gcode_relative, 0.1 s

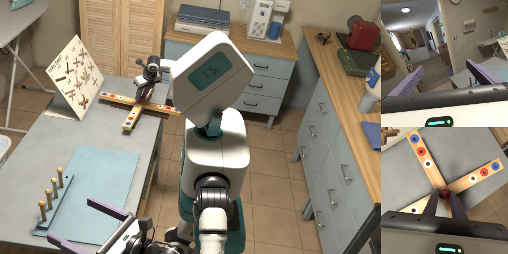R 359 -629 91, 23 -26 -94, -73 -68 1, 31. L 417 404 406, 90 -43 -7, -44 -89 -10, 128. Base. Camera 223 953 1151, -7 -79 -61, -99 -1 13

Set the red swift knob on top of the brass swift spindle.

T1 G91 G1 X0.1 Y0.0 Z-2.7 A0.0 B0.0 C0.0 S20.7
